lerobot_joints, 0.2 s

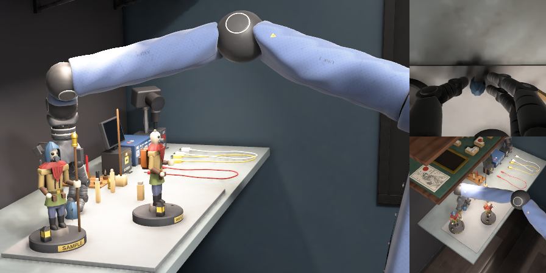R joints 112 -3 -139 49 -64 48 -140, 1018 -12 41, 0 0 -100, 24 -97 0, 38, tips 0 -31 177, 15 30 178, -15 30 178. Torso joints 499. Base. Camera -166 1153 548, 54 -82 -20, -84 -55 -2
{"j1.pos": 112.2, "j2.pos": -2.9, "j3.pos": -138.7, "j4.pos": 49.3, "j5.pos": -64.0, "j6.pos": 48.3, "j7.pos": -139.8, "grip.pos": 25, "thumb_x.pos": 0.0, "thumb_y.pos": -31.0, "thumb_z.pos": 176.9, "index_x.pos": 15.2, "index_y.pos": 29.9, "index_z.pos": 177.9, "middle_x.pos": -15.2, "middle_y.pos": 29.6, "middle_z.pos": 178.1, "t1.pos": 499.0, "forward.pos": 0.0, "left.pos": 0.0, "turn_left.pos": 0.0}

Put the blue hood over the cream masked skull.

{"j1.pos": 112.2, "j2.pos": -2.9, "j3.pos": -138.7, "j4.pos": 49.3, "j5.pos": -64.0, "j6.pos": 48.3, "j7.pos": -139.8, "grip.pos": 22, "thumb_x.pos": 0.0, "thumb_y.pos": -26.0, "thumb_z.pos": 176.9, "index_x.pos": 15.2, "index_y.pos": 29.6, "index_z.pos": 177.9, "middle_x.pos": -15.2, "middle_y.pos": 27.6, "middle_z.pos": 179.0, "t1.pos": 499.0, "forward.pos": -0.1, "left.pos": 0.0, "turn_left.pos": 0.0}
